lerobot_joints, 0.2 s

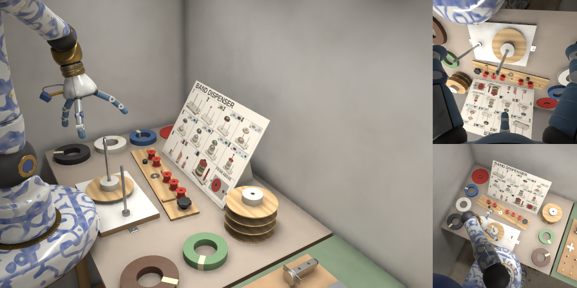R joints -39 -2 14 125 -15 63 -3, 287 201 233, 14 -20 -97, 47 88 -12, 142, tips 0 -100 135, 89 51 133, -90 52 133. Torso joints 582. Base. Camera 55 -776 676, 50 74 -46, 84 -54 4
{"j1.pos": -38.9, "j2.pos": -2.3, "j3.pos": 13.5, "j4.pos": 124.8, "j5.pos": -14.8, "j6.pos": 62.6, "j7.pos": -2.9, "grip.pos": 100, "thumb_x.pos": 0.0, "thumb_y.pos": -100.1, "thumb_z.pos": 134.6, "index_x.pos": 89.3, "index_y.pos": 51.4, "index_z.pos": 133.0, "middle_x.pos": -89.8, "middle_y.pos": 51.8, "middle_z.pos": 132.8, "t1.pos": 582.0, "forward.pos": 0.0, "left.pos": 0.0, "turn_left.pos": 0.0}

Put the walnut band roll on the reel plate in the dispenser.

{"j1.pos": -35.9, "j2.pos": -6.8, "j3.pos": 10.6, "j4.pos": 129.0, "j5.pos": -13.0, "j6.pos": 61.5, "j7.pos": -2.3, "grip.pos": 100, "thumb_x.pos": 0.0, "thumb_y.pos": -95.4, "thumb_z.pos": 138.3, "index_x.pos": 81.0, "index_y.pos": 47.0, "index_z.pos": 139.0, "middle_x.pos": -81.8, "middle_y.pos": 47.3, "middle_z.pos": 138.7, "t1.pos": 582.0, "forward.pos": 0.0, "left.pos": 0.0, "turn_left.pos": 0.0}
